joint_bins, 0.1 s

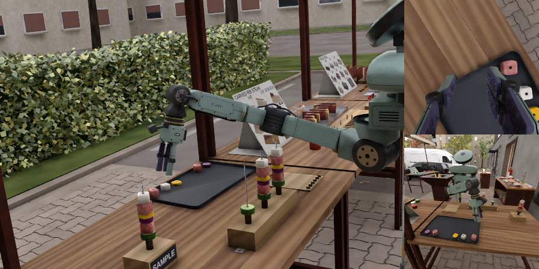R joints 14 99 -69 65 -88 96 -5, 844 248 950, 15 25 -96, 85 -53 0, 44. Torso joints 561. Base. Camera -79 1475 1437, 52 -82 -24, -86 -51 -9

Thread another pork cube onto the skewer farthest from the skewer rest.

123 127 126 109 127 125 110 94 128 128 128 128
